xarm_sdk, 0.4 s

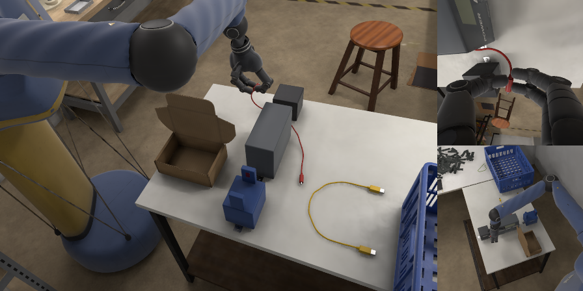R 794 -86 128, 19 4 -98, -76 63 -12, 4, tips 0 -15 158, 15 11 160, -15 13 160. Base. Camera 661 -994 894, -2 66 -75, 99 -11 -12
arm.set_servo_cartesian([794.2, -85.6, 128.1, -172.9, 8.6, -128.7])
arm.set_gripper_position(21)
arm.move_thumb(0.0, -14.5, 157.9)
arm.move_index(15.2, 10.7, 160.5)
arm.move_middle(-15.2, 12.8, 160.4)
base.move(0.0, 0.0, 0.0)

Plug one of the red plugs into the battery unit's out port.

arm.set_servo_cartesian([796.7, -50.3, 92.7, -180.4, 4.2, -168.3])
arm.set_gripper_position(0)
arm.move_thumb(0.0, -5.9, 153.7)
arm.move_index(15.2, 3.1, 156.2)
arm.move_middle(-15.2, 3.7, 155.4)
base.move(0.0, 0.1, 0.0)
